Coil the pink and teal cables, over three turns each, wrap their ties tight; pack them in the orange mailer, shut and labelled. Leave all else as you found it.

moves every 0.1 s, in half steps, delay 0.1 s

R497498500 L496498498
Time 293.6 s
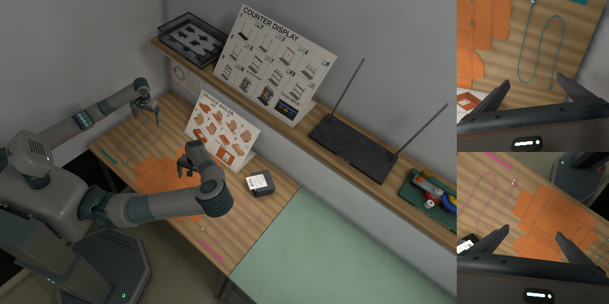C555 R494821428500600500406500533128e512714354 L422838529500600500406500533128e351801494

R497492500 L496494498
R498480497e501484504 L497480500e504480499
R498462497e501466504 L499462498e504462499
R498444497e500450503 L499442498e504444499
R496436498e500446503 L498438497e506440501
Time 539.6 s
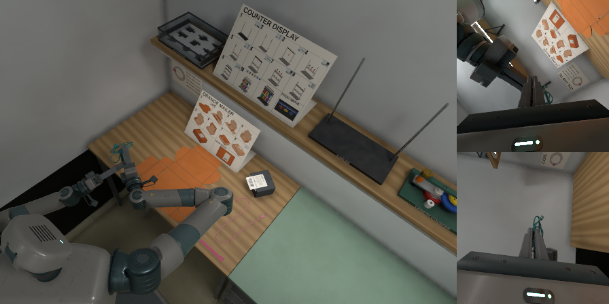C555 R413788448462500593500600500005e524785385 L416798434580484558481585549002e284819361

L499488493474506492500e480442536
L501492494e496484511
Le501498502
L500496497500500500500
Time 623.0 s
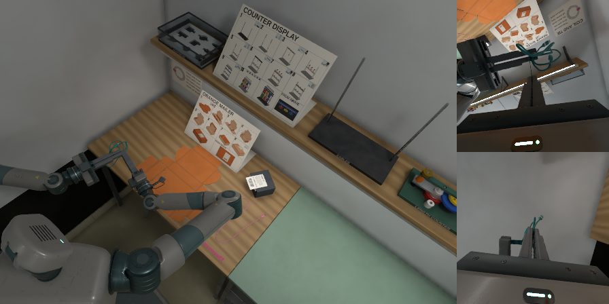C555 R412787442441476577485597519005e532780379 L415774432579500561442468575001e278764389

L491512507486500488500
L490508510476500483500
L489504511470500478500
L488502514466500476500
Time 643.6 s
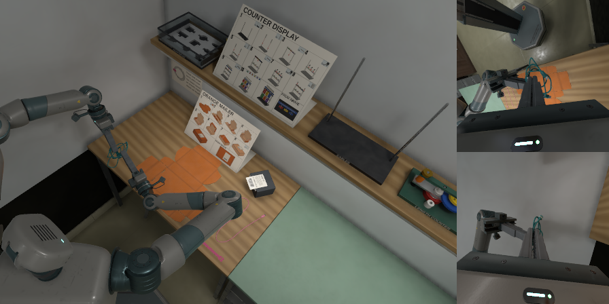C555 R412787442441476577485597519005e532780379 L405785441525591468445541573001e329707403

hold
hold
hold
L496502501506500505500
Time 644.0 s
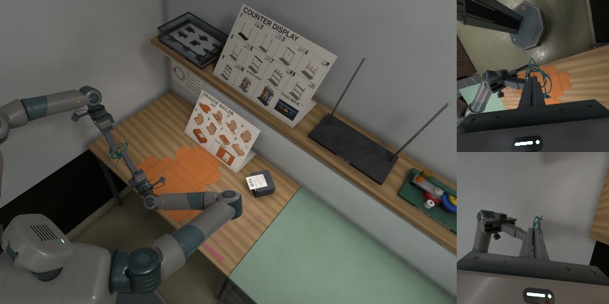C555 R412787442441476577485597519005e532780379 L405785441525591468445541573001e329707403

L494506502514500512500e524468489
L496510501521500517500e537446479
L496512498524500517500e549432472
L499512496524500517500e553436471
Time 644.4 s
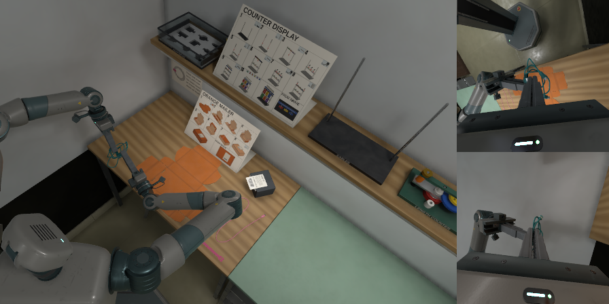C555 R412788443441476577485597519005e532780379 L405786442520594474443533575001e332702401

L498510497519500515500e553444471
L496506498513500510500e541466481
hold
L496500498
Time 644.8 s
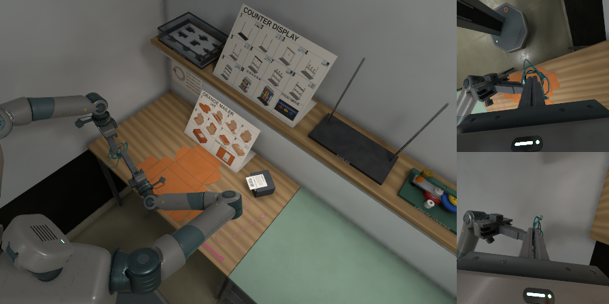C555 R412787442442476577485597519005e532780379 L405788441512598485441519578001e340691395

hold
hold
hold
hold
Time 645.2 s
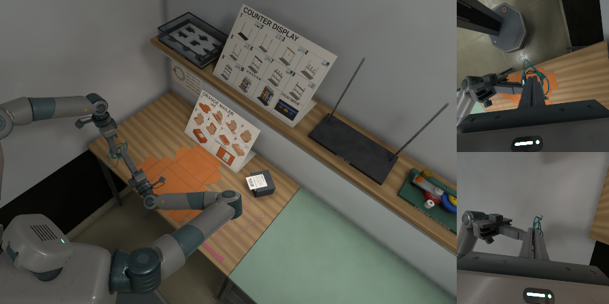C555 R412788442441476577485597519005e532780379 L405788441511598486441518578001e340690395

hold
hold
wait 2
L499500496
L501500494
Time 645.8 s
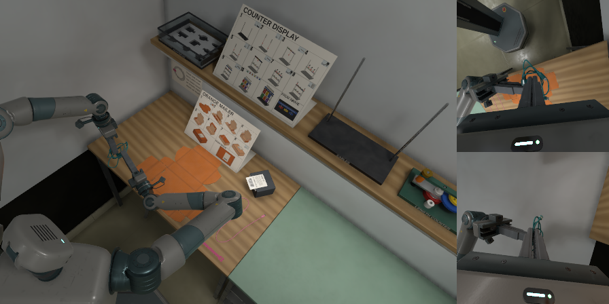C555 R412787442441476577485597519005e532780379 L405788441511598486441518578001e340690395

hold
L499498493
L499498493
L499498493
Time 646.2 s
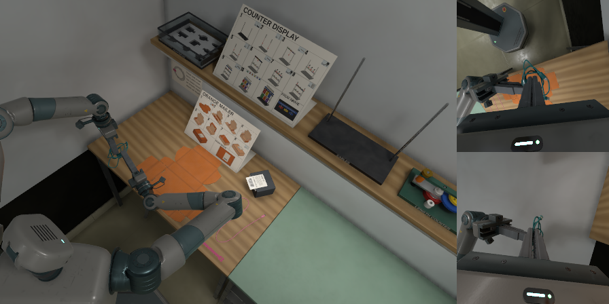C555 R412788442441476577485597519005e532780379 L405789441511598486441518578001e341690395

L501498494
L501498494
L502500493
hold
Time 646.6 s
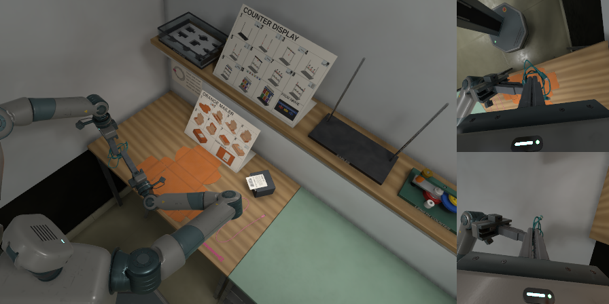C555 R412787442441476577485597519005e532780379 L406789440511598486441518578001e341690394

hold
hold
hold
hold
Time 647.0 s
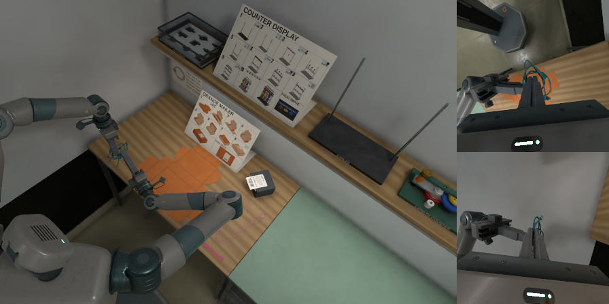C555 R412788442441476577485597519005e532780379 L406789440511598486440518578001e341690394

L498500497499500498500
L498502497498500497500
L498504497495500496500
L498506497495500496500
L499506496495500496500
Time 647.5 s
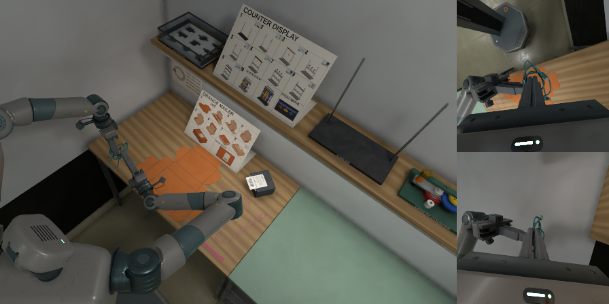C555 R412788442441476577485597519005e532780379 L406789440512598484441520578001e340691395

L502506493496500495500
L504504492496500495500
L503504490495500496500
L501502492495500496500
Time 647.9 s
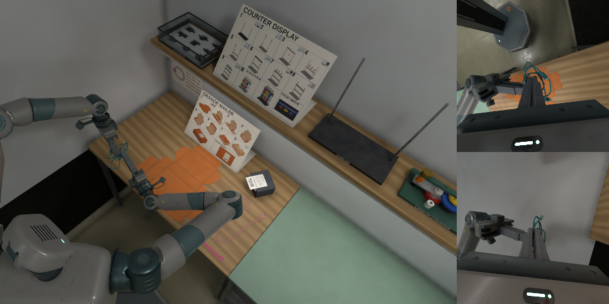C555 R412788442441476577485597519005e532780379 L406790440515597482441523577001e339693396

L502502493495500496500
L504502492496500495500
hold
L502500493498500497500
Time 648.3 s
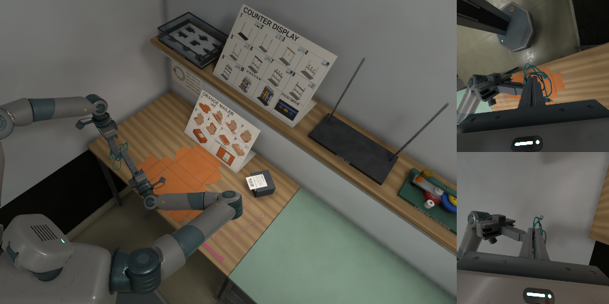C555 R412788442441476577485597519005e533780379 L407790439516596479442527577001e338694397

hold
hold
hold
hold
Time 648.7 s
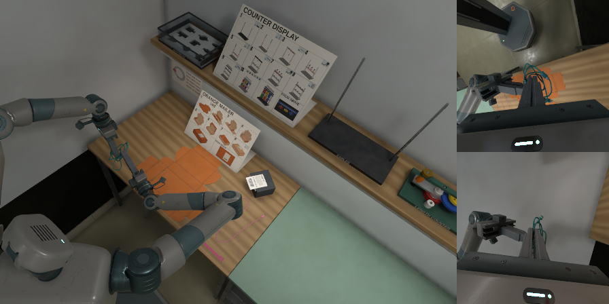C555 R413788442441476577485597519005e533780379 L407790439517596478442528576001e338695397

L498500497500500500510
L497500500500500500507
L497502500499500498500
L497502500498500497500
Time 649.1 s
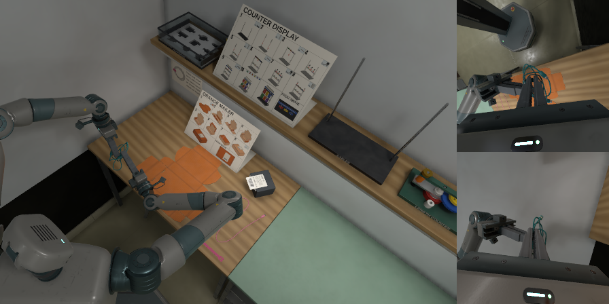C555 R413788442441476577485597519005e533780379 L406791439516596478442527576006e338695397

L496502501496500495500
L494500505495500494500
L489498509494500495500
L487496513492500493500
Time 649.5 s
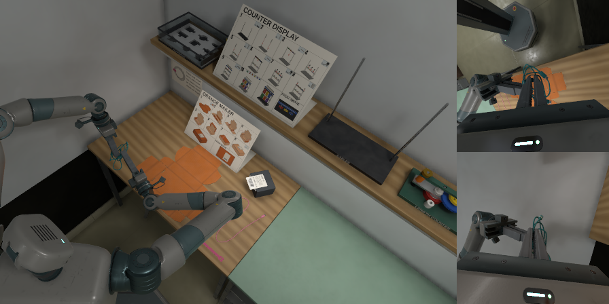C555 R412787442442476577485597519005e532780379 L406791440519595476443531576006e337697398

L486496511492500493500
L487496510492500493500
L491496505494500495500
hold
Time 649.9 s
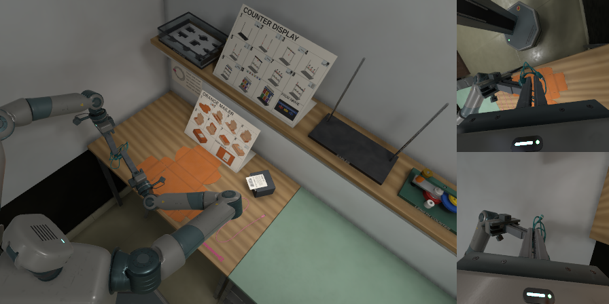C555 R412787442441476577485597519005e532780379 L404791442522593471444537574006e335701400

hold
hold
hold
L497492500495498496500
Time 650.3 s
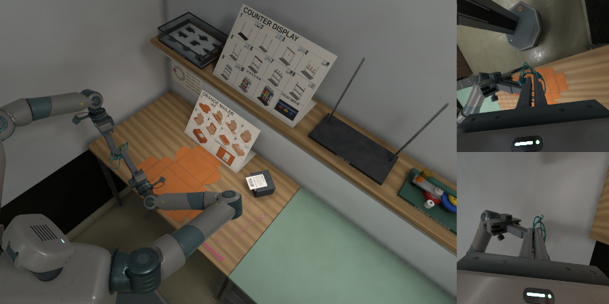C555 R412787442441476577485597519005e532780379 L404790442523593470444538574006e334702401

L497484500489498489500
L494478499484496479500
L490476497483494472504
L488476497483492468500
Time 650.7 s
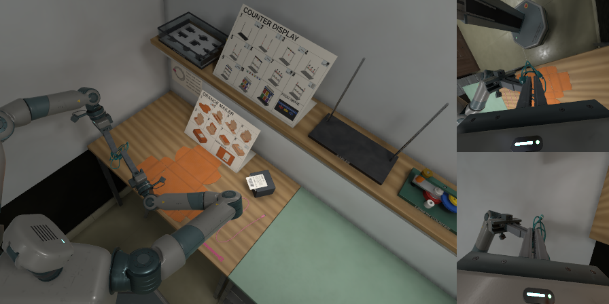C555 R412788442441476577485597519005e532780379 L404788443530588464446547570008e332705402

L486472498483490465504
L484470499483488465500
L483468501483488468500
L486476501487492477500
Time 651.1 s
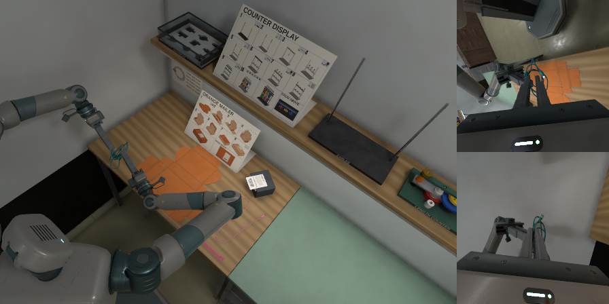C555 R412787442441476577485597519005e532780379 L401784443549577458453564561014e321711403

L492486499
hold
hold
hold
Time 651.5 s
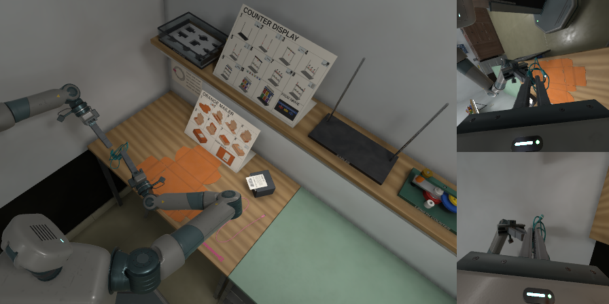C555 R412787442441476577485597519005e532780379 L400781444555571456456570557014e316715403

hold
hold
L517500479500510500510
L535504463500522500520
L541512458501532494500
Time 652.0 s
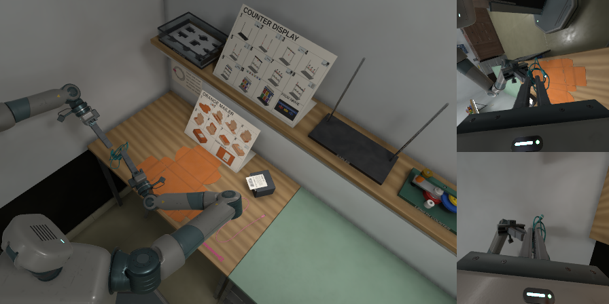C555 R412787442441476577485597519005e532780379 L400781443555571456457570558016e316715403

L531518465501534489508
L514522476497534477500
L504522482492530471500
L497520487487522467500
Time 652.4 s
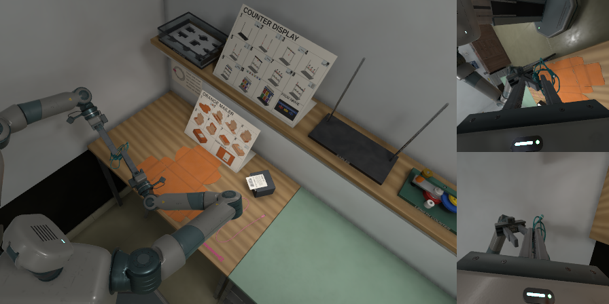C555 R412787442442476577485597519005e532780379 L407784437549568446473571565042e323720406

L497514490484514469500
L500508490483508472500
L500506490482506474503
L505504486479504470500
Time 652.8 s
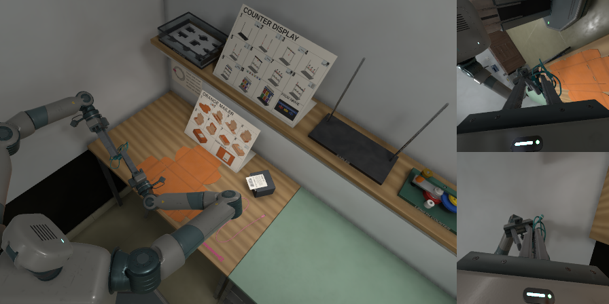C555 R412788442441476577485597519005e532780379 L406787436554553435494580560042e324733409

L505506484475504468500
L508506481475502471500
L509504483478502479500
L507502487
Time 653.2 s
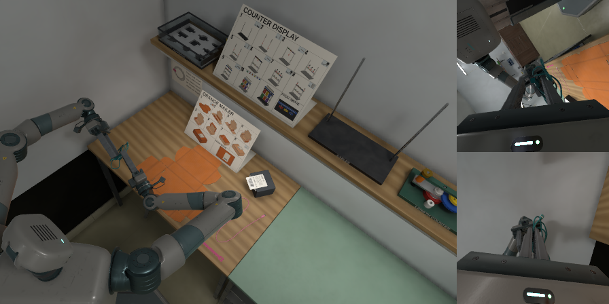C555 R412788442441476577485597519005e532780379 L408788434560534427510587548045e325745410

L503500490494500495500
hold
hold
hold
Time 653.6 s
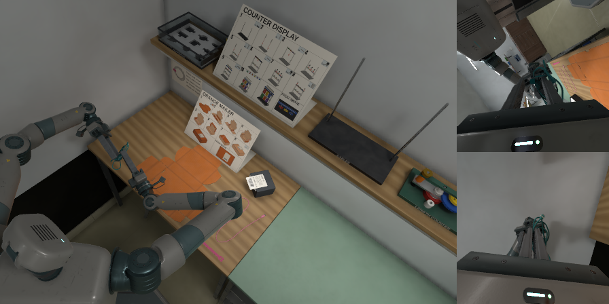C555 R412787442441476577485597519005e532780379 L409789432561526425514589543045e326750410

L499502498503502498490
L499506498505502494483
L500508500505502494500
L498506501505502494496
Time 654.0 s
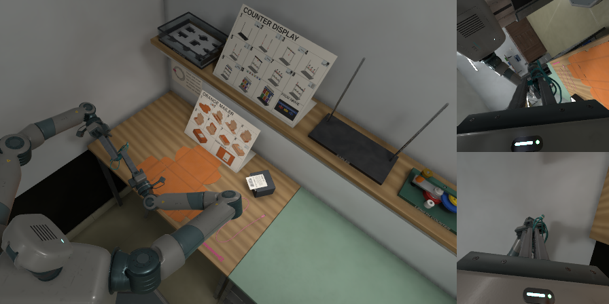C555 R412787442441476577485597519005e532780379 L409789433561526425516588544028e326750411

L498504501
L498502501
L499500498496500505500
L500498497493496511494
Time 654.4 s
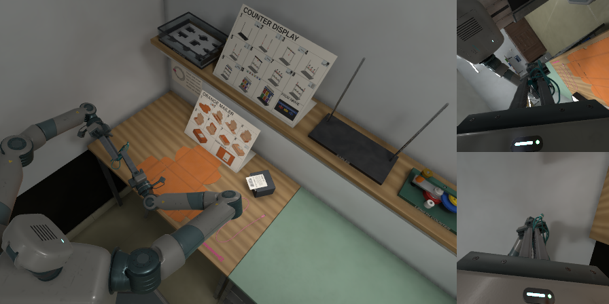C555 R412787442441476577485597519005e532780379 L409791434561526425519587546024e328752411

L500496497485492519496
L502496499478490527500
Re498500501 L502496499475488532500e525490503
L504496499473488534495
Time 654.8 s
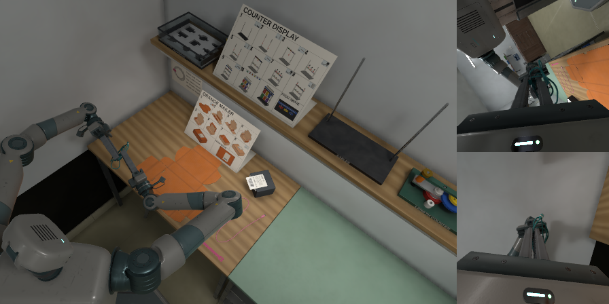C555 R412787442441476577485597519005e532780379 L409791434562526426508592539020e328751411

L503494500475488532500
L502496499476488531500
L499496498484492522500
hold
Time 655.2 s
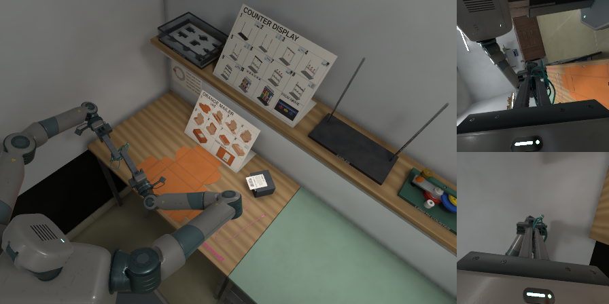C555 R412788442442476577485597519005e532780379 L410790434561527426487596524015e330748411

hold
hold
hold
hold
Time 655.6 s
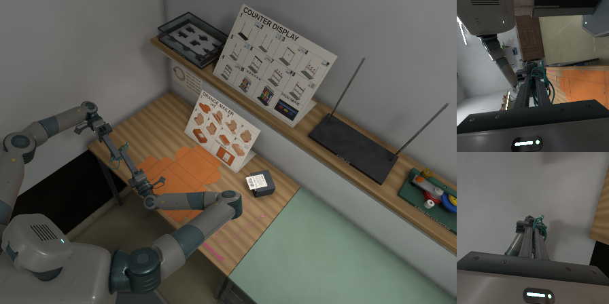C555 R412788442442476577485597519005e532780379 L410790434561528426482596521015e331747411

L500498497500500500493
L500496497500500500492
L500496497500500500495
L500496497500498500495
L500496497
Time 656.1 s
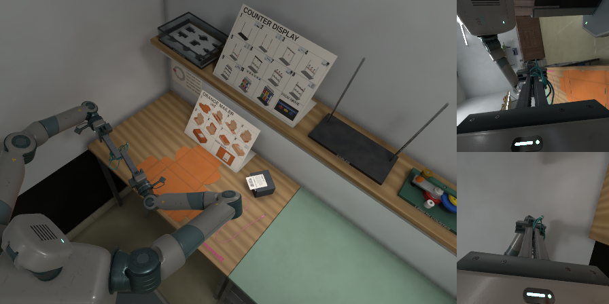C555 R412788443442476578485597519005e532780379 L410790434561527425482596521008e331747411

hold
hold
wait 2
L498498497500500500500
hold
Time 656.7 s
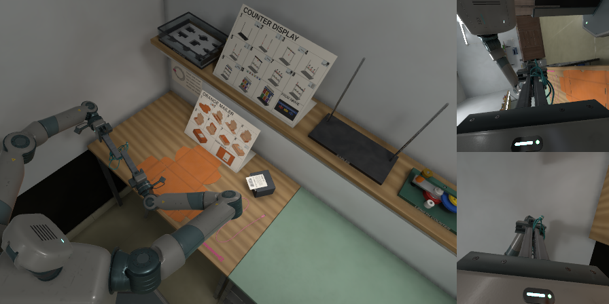C555 R412788443442476578485597519005e532780379 L410789434561527426482596520008e331747411

hold
hold
L498498497
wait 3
L499498496500500500510
L499498496500500500508
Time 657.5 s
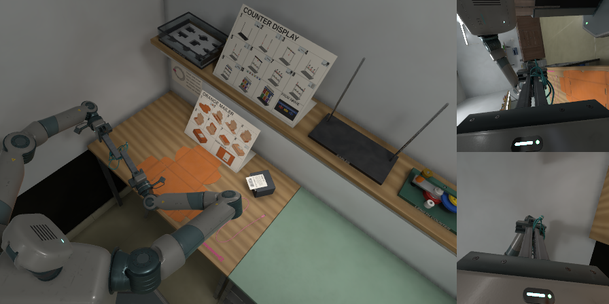C555 R412788442442476577485597519005e532780379 L410789434561527426482596520009e331747411

hold
hold
L498498497500500500510
L499496498502500499500
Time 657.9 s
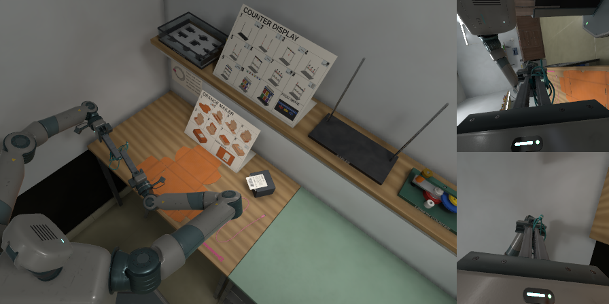C555 R412787442441476577485597519005e532780379 L410789434561527425482596520016e331747411

hold
hold
L499498496500500500508
L499496496
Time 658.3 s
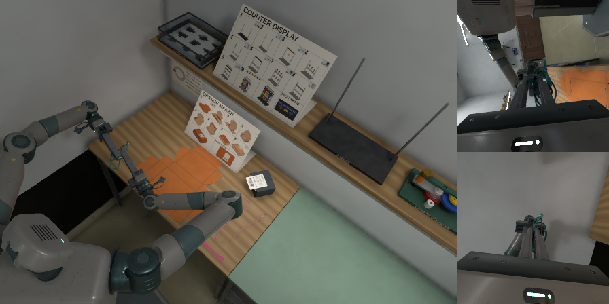C555 R412787442441476577485597519005e532780379 L410789434561527426482596521034e331747411

hold
hold
hold
L492496503502500499500
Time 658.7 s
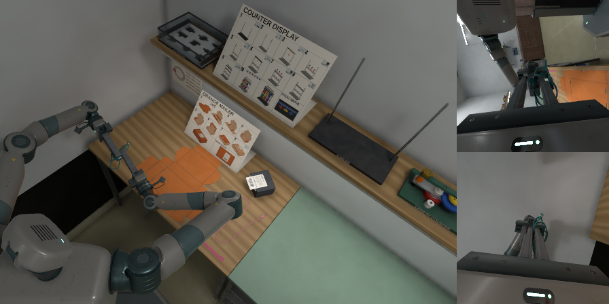C555 R412787442441476577485597519005e532780379 L410789434561527425482596521034e331747411

L486494508503500498500
L483492514508500501500
L483492514515500509500
L484488512524500517500
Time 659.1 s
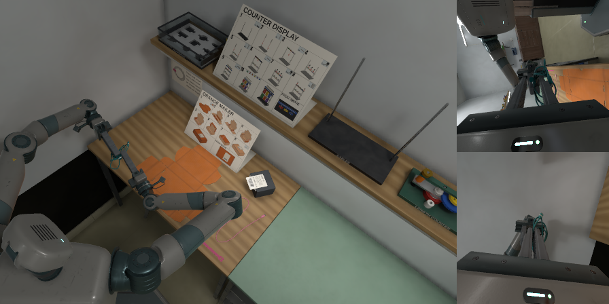C555 R412788442441476577485597519005e532780379 L409788437561529426482596523034e331747411

L489484509531500524500
L492480503535500526500
L493476501538500529492
L491470502539496528500
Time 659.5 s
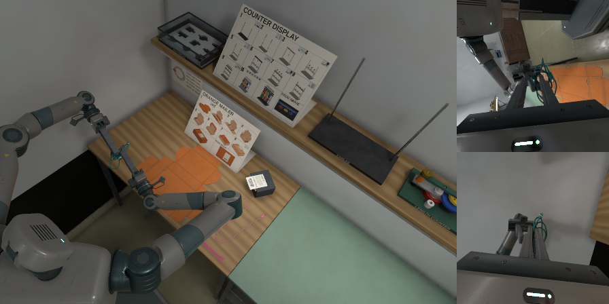C555 R412787442441476577485597519005e532780379 L407786438556550433470587539031e329736410

L485466507540494525494
L477464513535492519500
L472466517529492511500
L475476514518494506500
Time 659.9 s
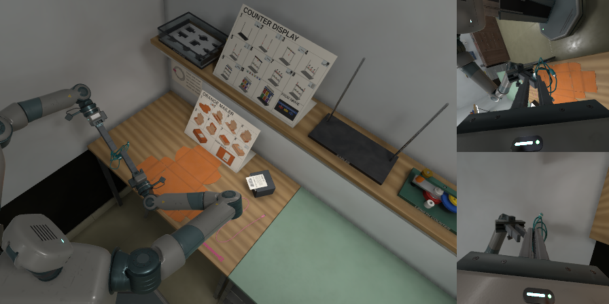C555 R412787442441476577485597519005e532780379 L405781440549570448457571556020e325717406

hold
L496496501
hold
hold
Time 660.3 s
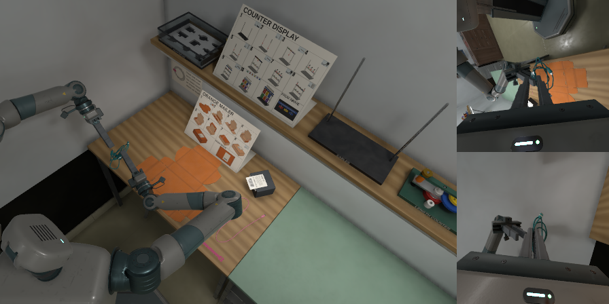C555 R412788442441476577485597519005e532780379 L403779442549574454455567559020e322712404

hold
hold
L494474515512488463540e436502484
L489450531525476428500e361528469
L474430545535458405500e299560447
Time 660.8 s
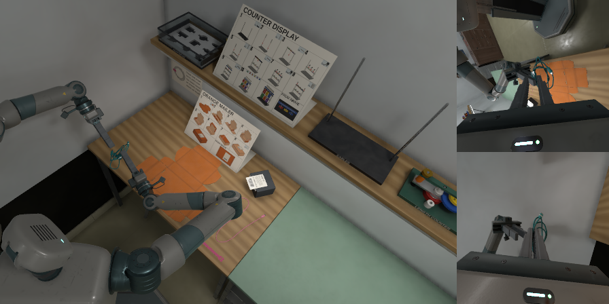C555 R412787442441476577485597519005e532780379 L403778442552572455457568559038e320712403

L462426545536446403500e288596432
L452432542534432413500
L448440538528424425500
R501504527496500498500 L441454528520416444500
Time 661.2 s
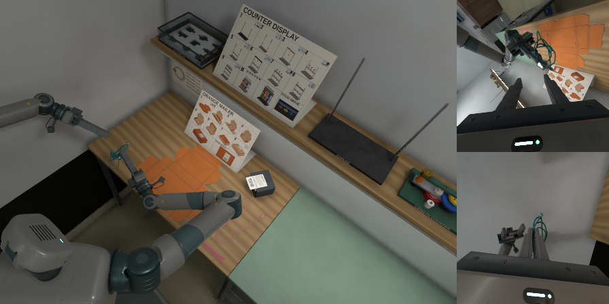C555 R411787442441476577485597519005e532780379 L398767450592538487479573565060e285724393

R497510568488500491500 L436466519511414459500
R493518605482502486500e477454538 L432480510500414477500
R489528620478502484500e470444546 L427496501491418492500
R489538625475502481500e464444548 L424506493481420508500
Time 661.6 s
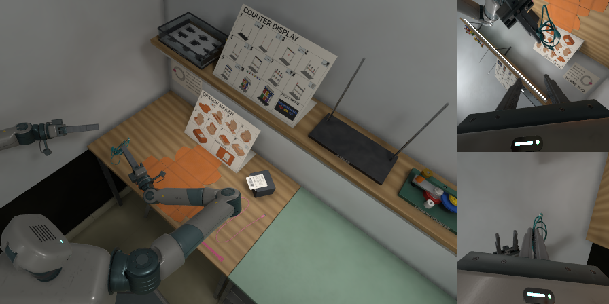C555 R411789452441482578489598514005e531777382 L388761455592511537468575558060e261742376

R492546626474502480500e457444549 L424520483469426522500e480436465
R492550620471502479500 L428532475460436534500e502396483
R494554606472502481500 L435544469454452541500e521374494
R494556593474502480500 L441550467452464545500e540358502
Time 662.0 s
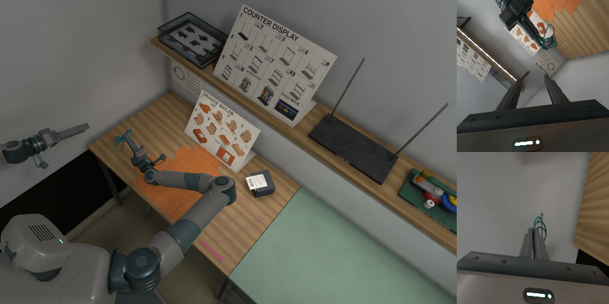C555 R409797474440500580500600500005e524768390 L375763453566526570442577526060e256735367

R493562582475502481500 L447552465448476548500
R492566577474502480500 L452556461445486550500
R493572572474502480500 L454558457442494553500e570386519
R492578565470504478500 L460560455438506554500e565440538
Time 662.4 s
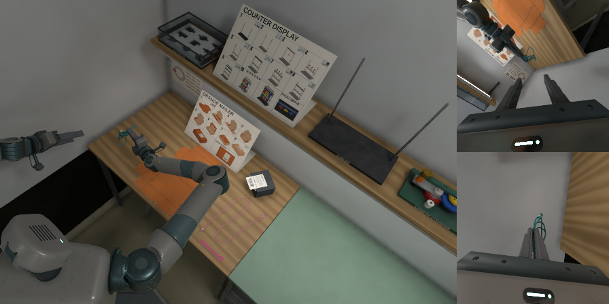C555 R408807489442518579510598485005e515761397 L366773447542562566421561494060e262712367

R491588557469504476500 L466564450433516554500e568476558
R490600549466502473500 L475572446427528557500
R490618536462502471500 L480582439420542560500
R493630523461502470500 L490570442425546551500
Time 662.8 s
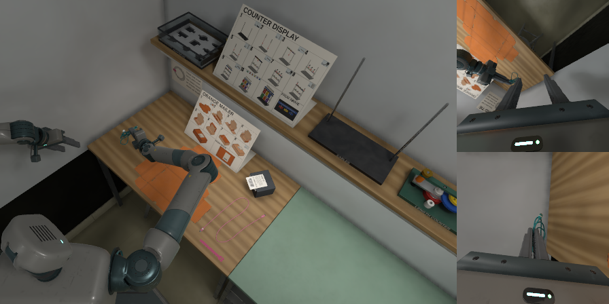C555 R406823500446540574523592467005e501753405 L359784439520591535405527483060e274703374

R499638511461502470500 L499544460449532532500
R499614506469502476500 L501516479
R499566498481502485500
R498524494
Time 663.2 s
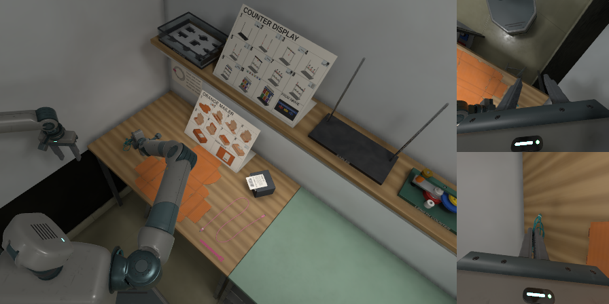C555 R405846504454563563536578448005e478748411 L358794433501600500400501499060e288704386

hold
hold
hold
hold
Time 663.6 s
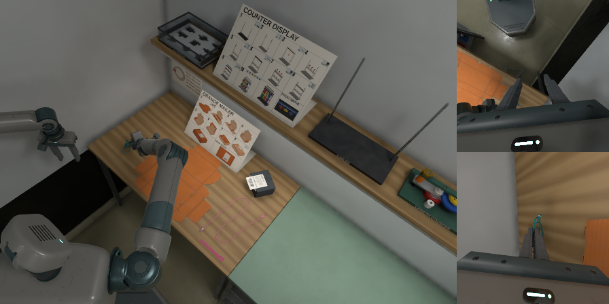C555 R404849504457567561538574445005e473747412 L357793432501600500400501499060e288704386

hold
R505498496 L502498499
L504498499
hold
